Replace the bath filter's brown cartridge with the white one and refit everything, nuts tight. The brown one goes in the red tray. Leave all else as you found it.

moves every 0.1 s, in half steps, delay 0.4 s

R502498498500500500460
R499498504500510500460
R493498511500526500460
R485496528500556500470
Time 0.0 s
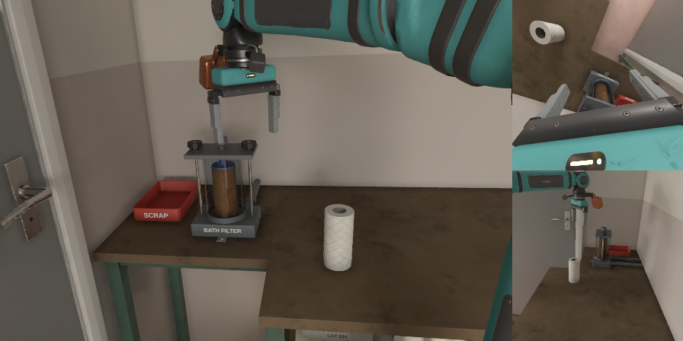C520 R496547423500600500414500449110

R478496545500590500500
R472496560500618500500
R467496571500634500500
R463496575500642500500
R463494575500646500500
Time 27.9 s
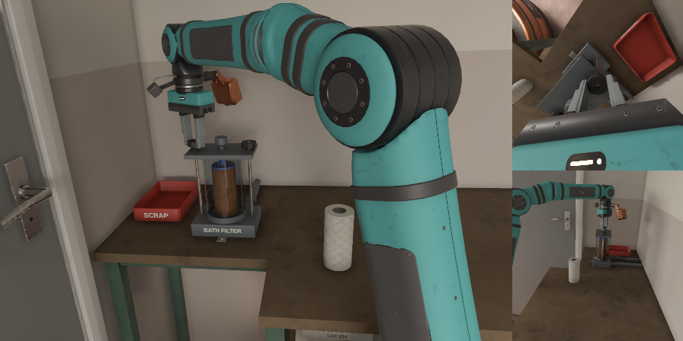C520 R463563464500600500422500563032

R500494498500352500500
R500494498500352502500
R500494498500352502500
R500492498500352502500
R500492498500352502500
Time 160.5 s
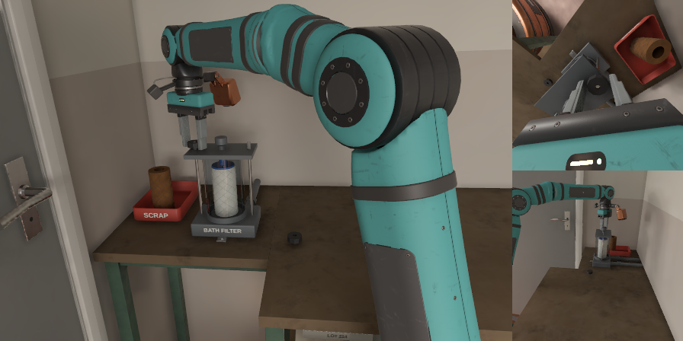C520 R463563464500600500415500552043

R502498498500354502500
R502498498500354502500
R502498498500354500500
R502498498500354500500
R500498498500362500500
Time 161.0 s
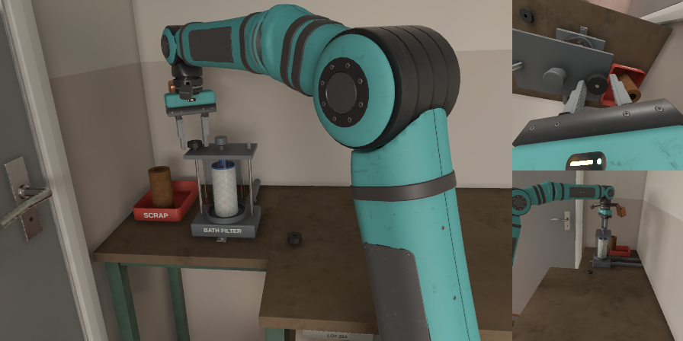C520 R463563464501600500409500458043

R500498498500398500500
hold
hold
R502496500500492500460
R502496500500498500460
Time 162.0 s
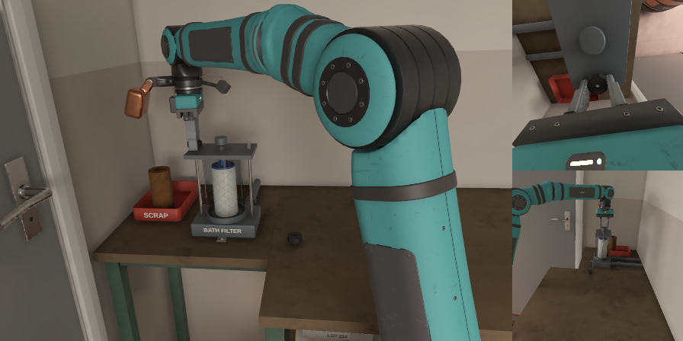C520 R463563464500600500500500400032

R502498498500622502500
R502498498500640502500
R502498498500646502500
R501498496500648502500
R501498496500648502500
R501498496500648502500
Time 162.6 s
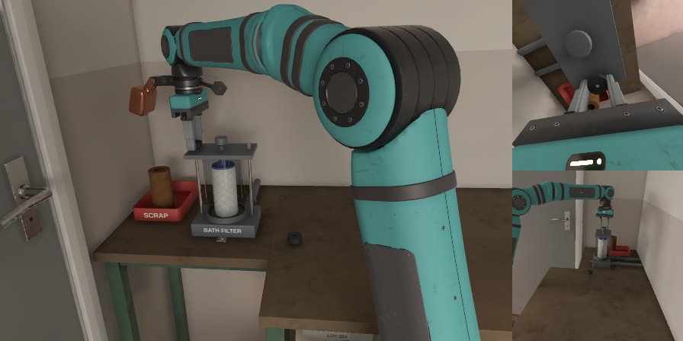C520 R463563464501600500475500403032

R501498496500648502500
R501498496500648500500
R501498496500648500500
R501498496502648500500
R501498496502648500500
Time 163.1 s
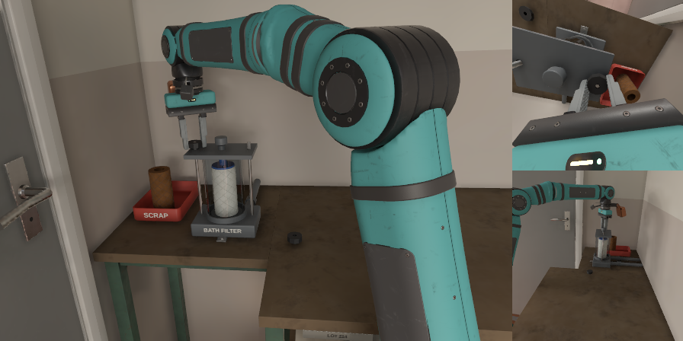C520 R463563464501600500403500475032

R499498496502648500500
R499498496502648500500
R499498496502648500500
R500498498500648500500
R500498498500646500500
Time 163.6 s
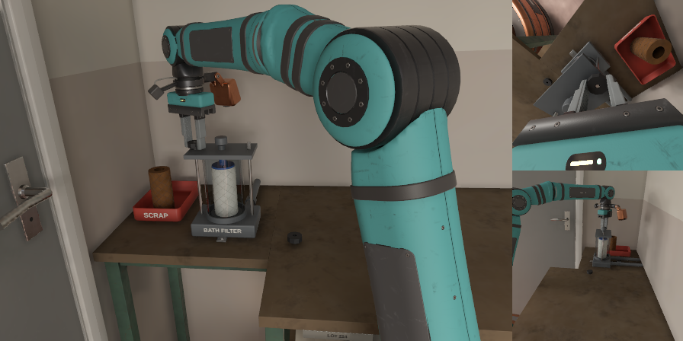C520 R463564464500600500426500567032

R500498498500632500500
R500498498500612500500
R500498498500586500500
R500498498500562500500
R500498498500538500500
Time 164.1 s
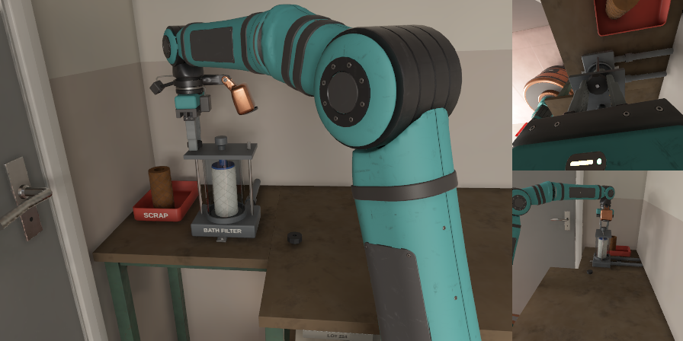C520 R463564464500600500515500599032

hold
R500498498500510500500
hold
hold
hold
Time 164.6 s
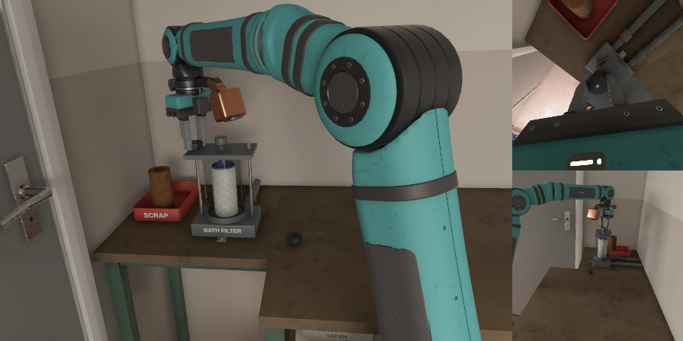C520 R463564464500600500565500576032

R500498498500502500514
hold
hold
R502496498
hold
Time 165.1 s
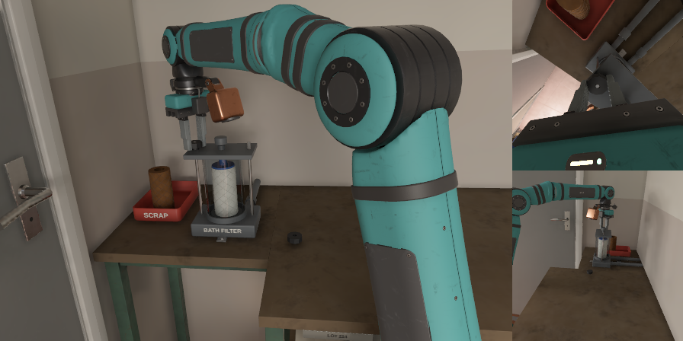C520 R463564464500600500569500572032

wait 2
R502486498
R502468498
R504436498500496500500
R509410495500492500500
R526400486500476500500
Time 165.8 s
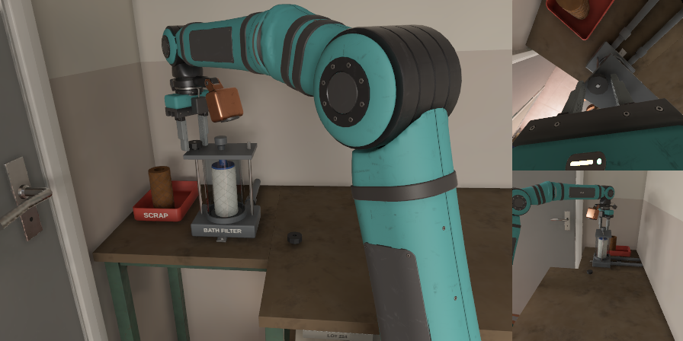C520 R463563464500600500569500572046

R550408477500458500500
R580440465500430500500
R603478456500410500500
R620514448500394500500
R626538445500388500500
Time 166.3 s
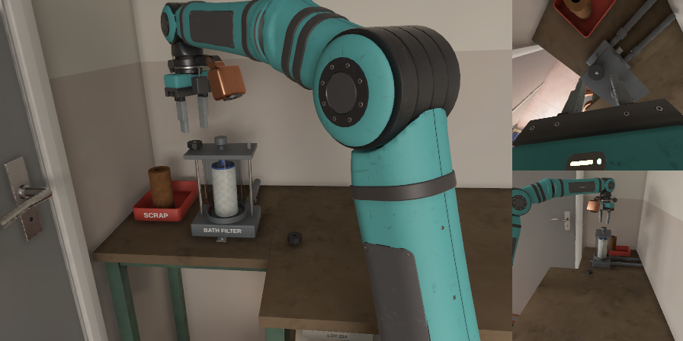C520 R464552464500600500566500575046

R630550443502384500500
R630554443502384500500
R630558443502384500500
R626562443502386498500
R620574448502392498500
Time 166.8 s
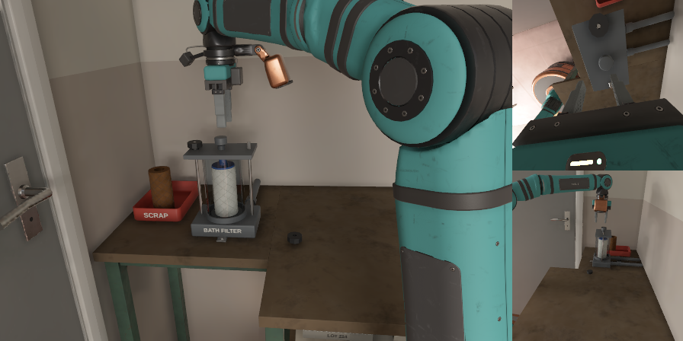C520 R485549455500600499507501600046

R609586452502402498500
R590606460500420500500
R567622469500440500500
R544636480500462500500
R524642487502478498500
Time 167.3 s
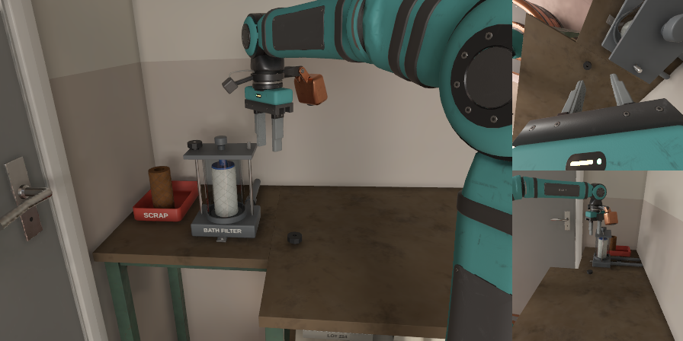C520 R507560446500600500442500581046

R511638493
R503628496
R501600496
R502570498
R502538498
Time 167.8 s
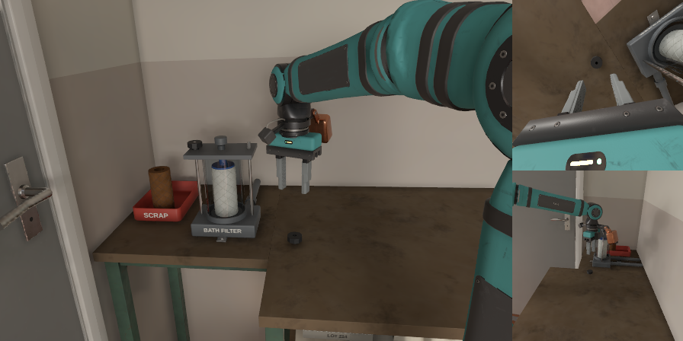C520 R520587440500600500414500551046

R500518498
R500506498
hold
hold
hold
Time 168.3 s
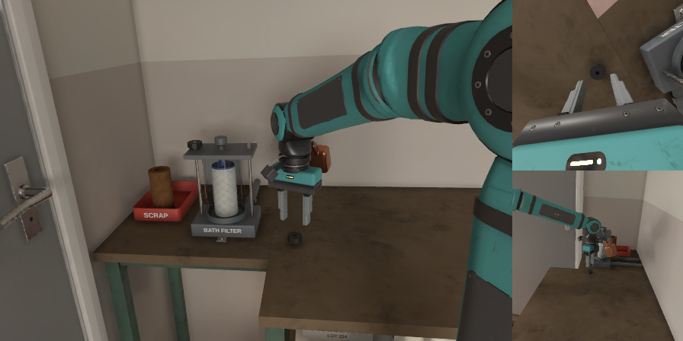C520 R521603440500600500413500550046

R500508498
R499520496
R498542496
R498558496
R499560496
R500548498
R502528498
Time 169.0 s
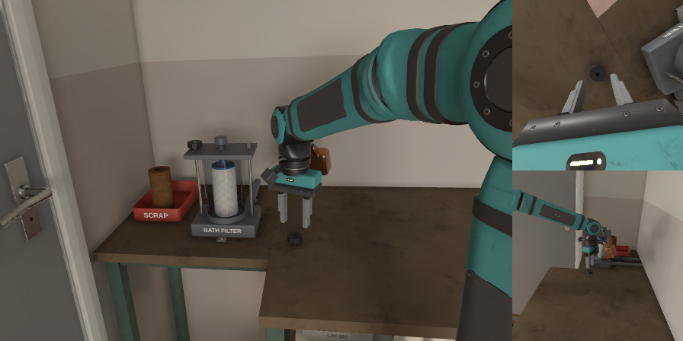C520 R521605440500600500414500550046

R500514498
hold
hold
hold
R502498498500500500460
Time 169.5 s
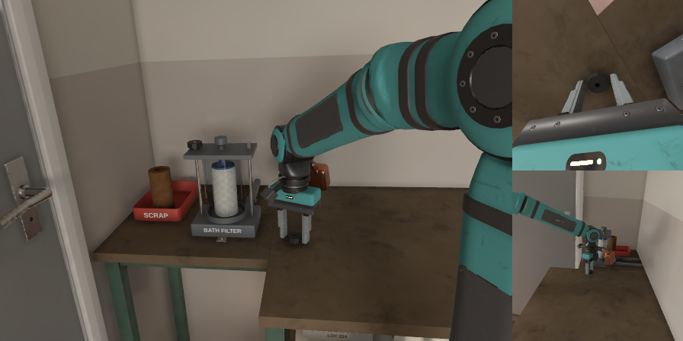C520 R520615440500600500414500550046

R502498498500500500460
R502498498500500500466
R500498498
hold
hold
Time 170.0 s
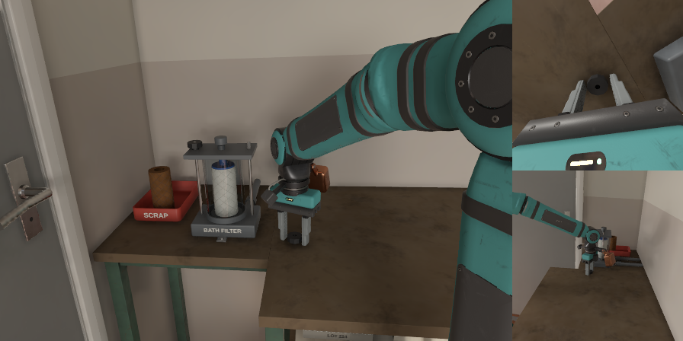C520 R520616439500600500414500550034

R500484498
R500466498
R500434498
R500402498
R500374500500496502500
R498358502500486502500
R491358507500454500500
